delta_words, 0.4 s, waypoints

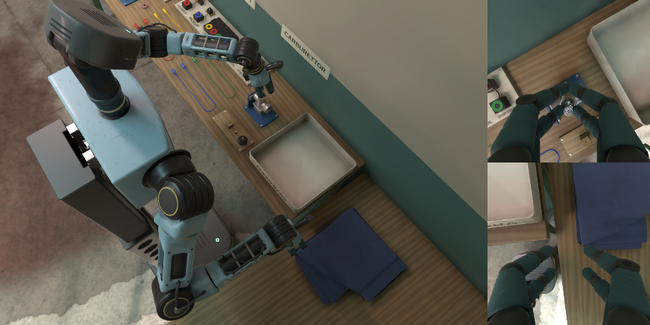R 147 1101 233, 25 96 15, 51 0 -86, 40, tips 19 -28 131, 19 28 131, -19 28 131, -19 -28 131. L 82 1059 758, 33 94 4, 11 0 -99, 0, tips 19 6 130, 19 -7 130, -19 -13 131, -19 13 131. Base. Camera 2074, 0 91 40, 100 0 0

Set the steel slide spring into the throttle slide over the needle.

R open 1t500500500i500501500m500500500r500500500 L down 11 away 1t500497499i500504499m500505498r500495498 B500500500
